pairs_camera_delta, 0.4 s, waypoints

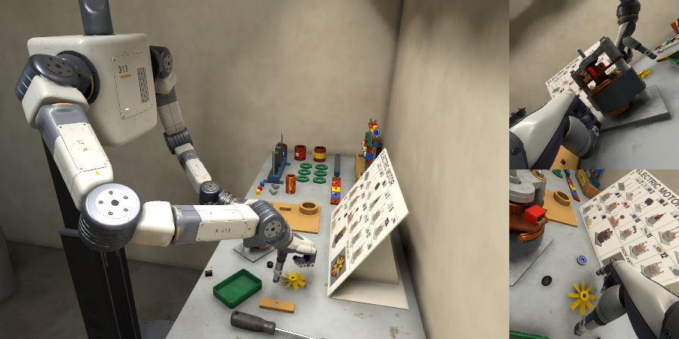R 104 263 913, 1 92 39, 83 -23 51, 70, tips 16 -10 124, 15 106 124, 6 44 74, -10 40 66, -21 39 60. L 28 199 1127, 58 81 7, -71 47 53, 0, tips 21 -44 81, 18 -46 124, 6 -44 75, -10 -40 66, -22 -39 59. Base. Camera 644, -1 -92 -39

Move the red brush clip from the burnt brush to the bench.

R: position x=+1 y=-7 z=-3 rotation rx=+0.0 ry=+0.0 rz=+0.1 grip=-20 thumb thumb_x=-1 thumb_y=+16 thumb_z=+0 index index_x=+0 index_y=-13 index_z=+2 middle middle_x=+0 middle_y=+0 middle_z=+0 ring ring_x=+0 ring_y=+0 ring_z=+0 little little_x=+0 little_y=+0 little_z=+0 | L: position x=+0 y=+9 z=+7 rotation rx=+0.7 ry=-0.3 rz=+0.7 thumb thumb_x=+0 thumb_y=+0 thumb_z=+0 index index_x=+3 index_y=+13 index_z=-6 middle middle_x=+0 middle_y=+0 middle_z=+0 ring ring_x=+0 ring_y=+0 ring_z=+0 little little_x=+0 little_y=+0 little_z=+0 | base forward=+0 left=+0 turn_left=+0.0
